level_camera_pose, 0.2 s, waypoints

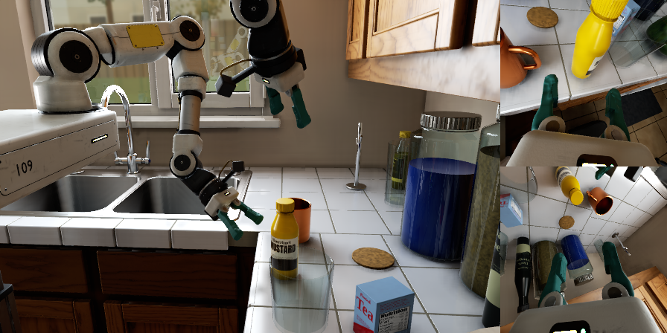R 65 74 610, 29 85 45, -57 -23 79, 54. L -11 325 705, 71 57 -41, -50 0 -87, 72. Camera 415, 0 27 96, 100 2 0
R516518402529585545443477579054 L497581426571557459450500413072

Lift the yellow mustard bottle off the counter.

L504585423
